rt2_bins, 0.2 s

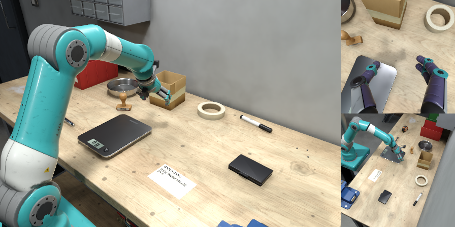R 568 123 127, 51 20 -84, 38 -92 1, 72, tips 0 -44 123, 10 43 123, -10 43 123. Camera -41 -447 560, 67 55 -51, 64 -77 1

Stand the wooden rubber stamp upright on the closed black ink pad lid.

0 128 166 129 128 126 136 80 128 128 128 128 128 128 128 128 128
